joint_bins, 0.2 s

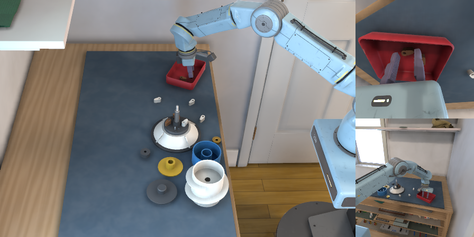R joints 36 64 7 59 -34 79 -42, 590 -366 42, -17 2 -98, 14 99 0, 33. Torso joints 529. Base. Camera 732 1052 1158, -5 -72 -69, -100 4 4

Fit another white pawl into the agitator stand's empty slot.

126 119 127 132 129 134 132 116 128 128 128 128
